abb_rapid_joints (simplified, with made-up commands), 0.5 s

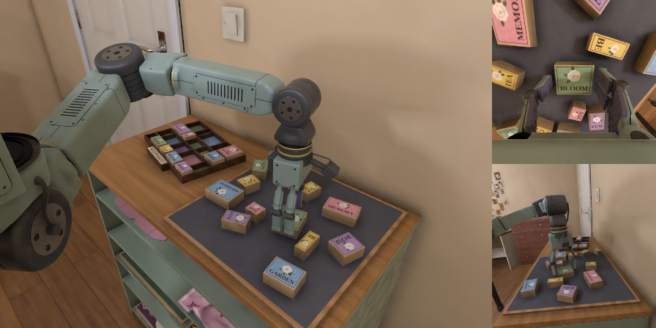R joints -25 106 87 113 74 85 -1, 602 -253 45, 0 -3 -100, -100 -5 0, 75. Torso joints 578. Base. Camera 107 -429 494, 73 42 -53, 50 -87 0
MoveAbsJ [-24.8,106.3,86.5,112.5,73.6,85.1,-0.9], v10, fine, tool0;
g_MoveTo 75.3;
Set_torso [578.0];
Set_base [0.0,0.0,0.0];

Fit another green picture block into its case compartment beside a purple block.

MoveAbsJ [-24.8,106.2,86.7,112.7,73.8,84.9,-1.0], v10, fine, tool0;
g_MoveTo 53.2;
Set_base [-0.1,0.0,0.0];
